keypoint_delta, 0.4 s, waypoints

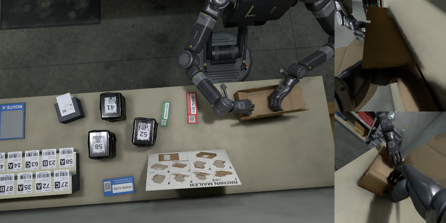R 405 1281 229, 25 97 2, 96 -25 10, 40, tips 16 21 124, 21 75 126, 4 76 125, -12 73 122, -28 75 109. L 606 1314 226, 18 60 -78, 95 10 29, 0, tips 15 -41 123, 22 -54 125, 5 -52 124, -12 -50 121, -27 -53 109. Base. Camera 1339, 0 99 15, 100 0 0

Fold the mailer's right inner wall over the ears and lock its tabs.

R514509499475495489457515493t499507499i500496499m500496500r500498500l500496500 L504517499499495494499494495t506460476i497524487m500509495r501504498l499500500 B500500500
